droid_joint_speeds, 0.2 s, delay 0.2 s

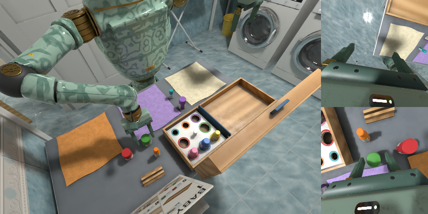R joints 107 50 -123 120 -148 71 -110, 496 -241 850, 41 -3 -91, -9 -100 0, 59. L joints 5 133 1 118 151 -80 45, 387 385 1072, 0 0 -100, 0 -100 0, 110. Torso joints 283. Base. Camera 771 -288 1422, -52 27 -81, 56 83 -8

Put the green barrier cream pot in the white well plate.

[0.00, -0.01, 0.00, 0.00, 0.00, 0.00, 0.00, 0.46, 0.00, 0.00, 0.00, 0.00, 0.00, 0.00, 0.00, 0.00, 0.000, 0.000, 0.000, 0.00]
